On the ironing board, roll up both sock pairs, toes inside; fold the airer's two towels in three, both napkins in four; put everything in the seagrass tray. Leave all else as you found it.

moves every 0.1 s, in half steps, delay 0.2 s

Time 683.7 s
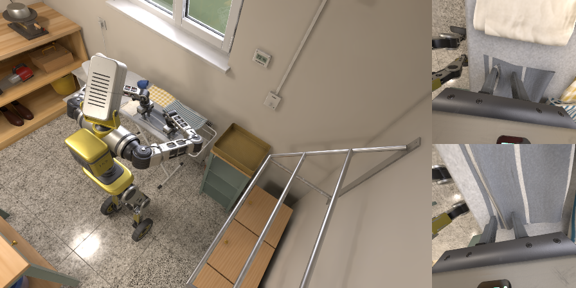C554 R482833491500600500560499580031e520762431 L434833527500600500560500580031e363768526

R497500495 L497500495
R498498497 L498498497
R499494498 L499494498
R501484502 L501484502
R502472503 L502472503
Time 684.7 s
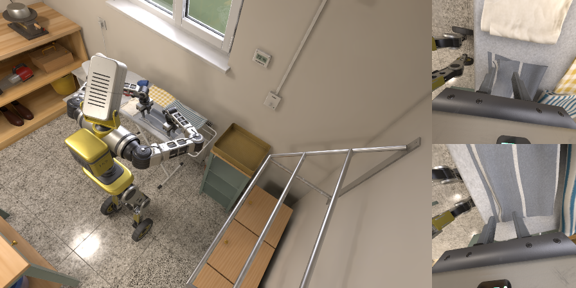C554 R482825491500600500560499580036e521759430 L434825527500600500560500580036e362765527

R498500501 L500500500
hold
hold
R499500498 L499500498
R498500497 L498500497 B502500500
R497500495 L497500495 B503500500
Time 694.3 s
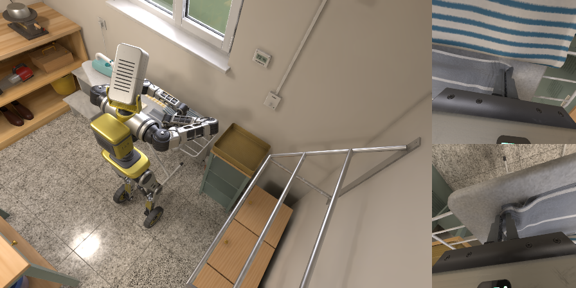C554 R484833492512597519419499559009e541754458 L498833508501600503580501441002e432768536

R497494502 L496490505
R497490502 L498486501
R498494501 L498490501
hold
hold
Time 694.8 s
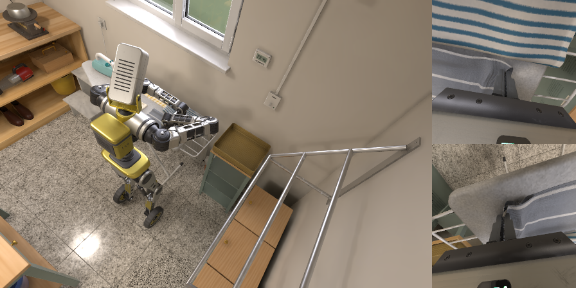C554 R483831492512598519419498559004e541753458 L497831509500600504581502441002e432767537

hold
R495490503499500498490 L495490503499500498500
R489482505498500497500 L490480507498500497500
R484476509 L488474511498500497500
R485474510 L485474510
R484472511 L482472513
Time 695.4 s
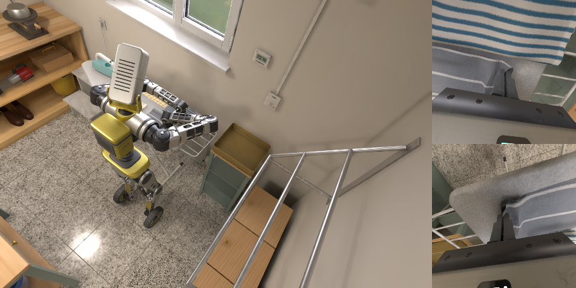C554 R482828493513598518419500559002e540752460 L495828510502600503581500441002e430766539

R480472514 L479472512
R477472516 L475472517
R473470517499500498500 L474472518499500498500
R469472519 L472472519
R468474520 L468474520
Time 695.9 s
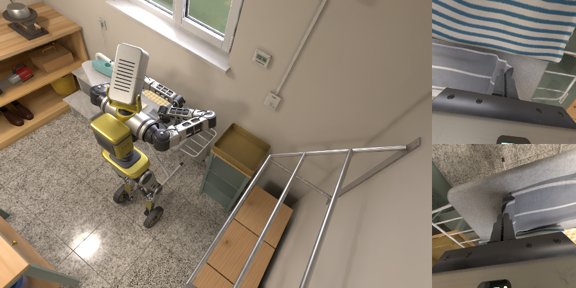C554 R477821496513598517419500559002e537748465 L490821514502600502581500441002e425763544

R467478523 L466476524
R464480525500498500500 L464480525498498501500
R460484526 L460484526
R458488527 L458488527499500498500
R459494529499500498500 L457494530
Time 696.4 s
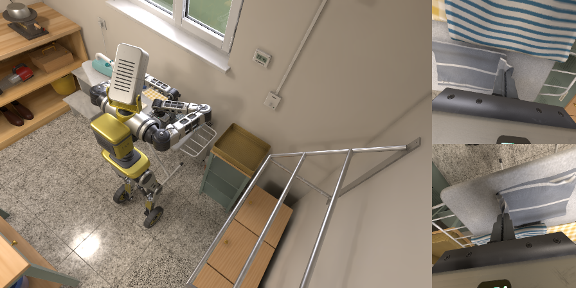C554 R468814502514598517419501558002e529746473 L481814520503600501581499442002e416759549

R458498527 L457498530
R456504528 L457504530500498500500
R456508528500498500500 L458508527499498498500
R459512529 L458512527
R461516528 L459516529
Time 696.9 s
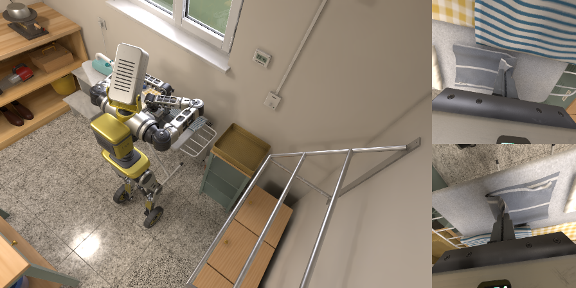C554 R456814510515598516419503558002e518746482 L470814527504600501582497442002e402758554

R461520525499500498500 L461520528
R463522524 L464522525
R464524522 L464524522499500498500
R467524523 L466524521
R470526521500498500500 L469524522
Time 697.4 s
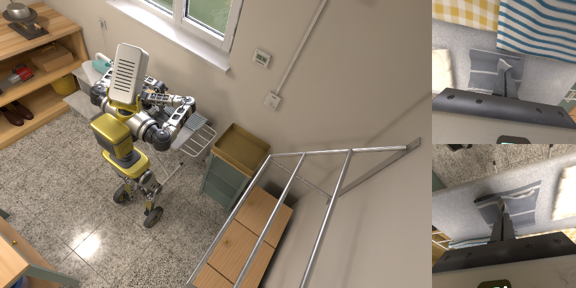C554 R446818517516598515418504557002e506749488 L459818534504600500582496442002e389760555

R472524519 L470526521500498500500
R473524517 L474526518
R474522516500500500500 L477522516
R484514509 L485514510
L495506503499500498500
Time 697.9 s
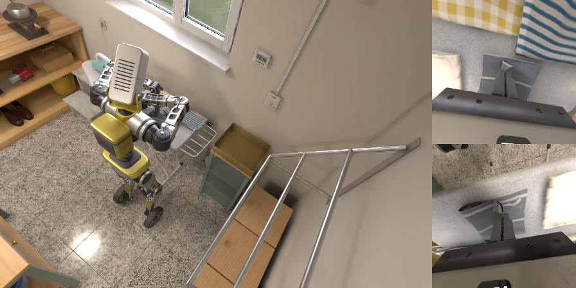C554 R438825522516598515418504557002e497754491 L451825539505600500582496443002e379762555

hold
R500500500 L500498500500500500500
hold
R498504501 L500502503
R492510506501500502500 L493510507501500502500
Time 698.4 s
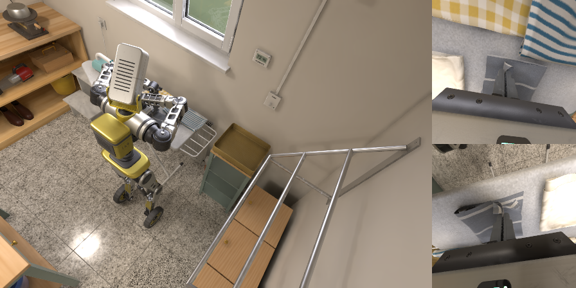C554 R437826523516598515418504557002e494755491 L450826540505600499582495443002e376763554

R485518510 L485518513
R480520514502500503500 L481520515502500503500e492498499
R480520514503500505500 L483520514502500503500
R485518510503500505500 L488516511504500502500
R489516508501500504510 L490514510502500503511
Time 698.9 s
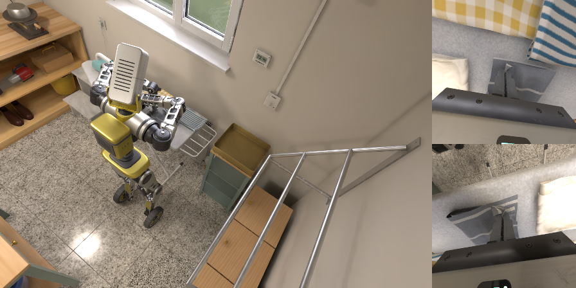C554 R434829525515598517418503557002e492756492 L447830543503600500582498443002e375763554

R486510508501500504500 L491508509
R489504508 L490504507501500502500
R493500507502500503500 L491500504502500503500
R492500506503500505500 L490500507505500507500
R489500508506500508500 L490502510506500508500
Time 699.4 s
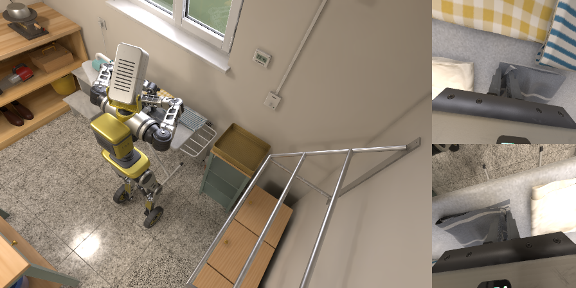C554 R431832527512598518418500557013e489759492 L444832545501600502582500443013e373763554

R485500510507500510500 L487502509507500510500
R485500510508500511500 L484500509507500510500
R485500510508500511500 L485498510507500510500
R488498511507500510500 L486496512507500510500
R487496509506500508500 L489494508506500508500
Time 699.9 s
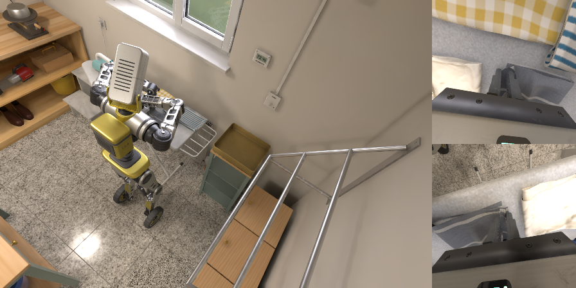C554 R427832529504597523418490557013e490760492 L440832547493599508582510443013e375762554

R490490507505500507500 L492490506505500507500
R493482505503500505503 L494482502503500505503
R498470501 L498470501
R502466499 L502466499
R502478499 L502478499
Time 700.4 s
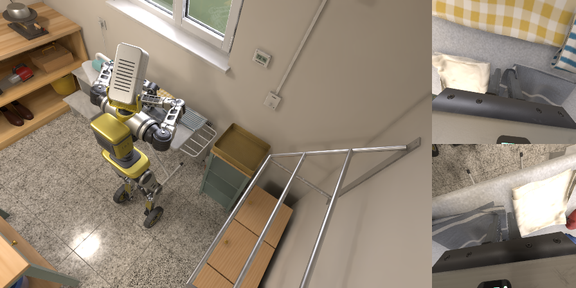C554 R425829531498596527419482556015e491759491 L438829549487598512581517444016e376761555

R502494499
hold
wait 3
B502500500
B509500500
B518500500
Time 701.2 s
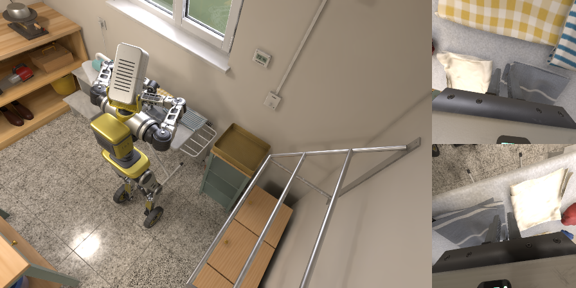C554 R425825531498596527419482556016e493757491 L438825549487598512581517444016e375759555

B519500500
hold
hold
hold
hold
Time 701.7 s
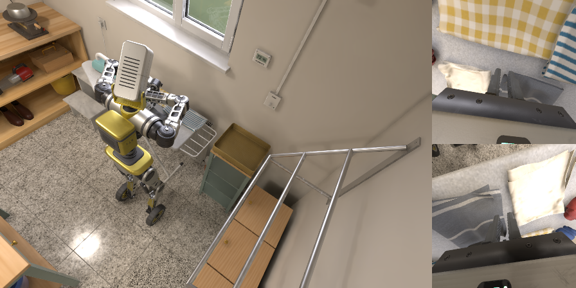C554 R429825537498596527419482556016e496757497 L442826555487598512581517444016e379759560

hold
hold
hold
hold
R502500499
